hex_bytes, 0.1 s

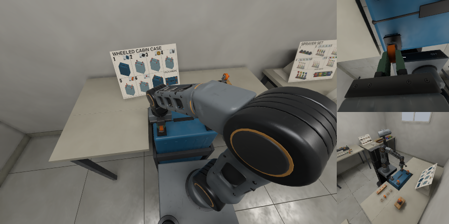R -36 496 314, -1 100 0, 99 1 12, 16. Base. Head -5 52. Camera 609, 0 79 62, 100 0 0

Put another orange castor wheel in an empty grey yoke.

8008008007F88067F4A3C800800800800800
